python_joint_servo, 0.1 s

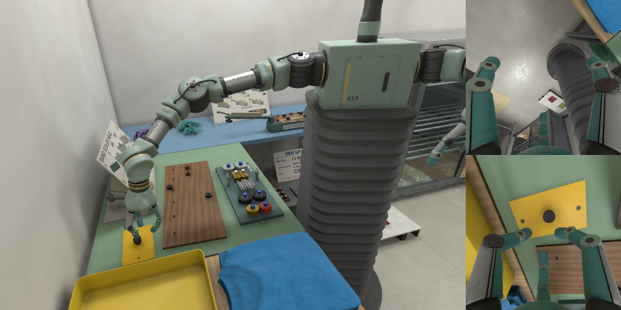R joints 72 75 -112 51 -85 59 -23, 371 -729 76, 8 -9 -99, -92 37 -11, 43, tips 0 -30 147, 26 15 147, -26 15 147. L joints 100 33 -84 113 -119 120 -50, 435 122 361, 0 0 -100, 0 -100 0, 142, tips 0 82 147, 71 -41 147, -71 -41 147. Torso joints 496. Base. Camera 1013 -368 674, -89 -8 -46, -7 100 -4
right.servo_j([1.260, 1.304, -1.952, 0.883, -1.484, 1.038, -0.398])
right.gripper.move(0.043)
right.move_thumb(0.000, -0.030, 0.147)
right.move_index(0.026, 0.015, 0.147)
right.move_middle(-0.026, 0.015, 0.147)
left.servo_j([1.739, 0.576, -1.467, 1.966, -2.079, 2.092, -0.873])
left.gripper.move(0.142)
left.move_thumb(0.000, 0.082, 0.147)
left.move_index(0.071, -0.041, 0.147)
left.move_middle(-0.071, -0.041, 0.147)
torso.move(0.496)
base.move(0.000, 0.000, 0.000)

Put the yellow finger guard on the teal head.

right.servo_j([1.161, 1.274, -1.937, 0.810, -1.438, 0.876, -0.199])
right.gripper.move(0.044)
right.move_thumb(0.000, -0.029, 0.146)
right.move_index(0.025, 0.015, 0.147)
right.move_middle(-0.025, 0.015, 0.146)
left.servo_j([1.738, 0.578, -1.467, 1.967, -2.079, 2.092, -0.873])
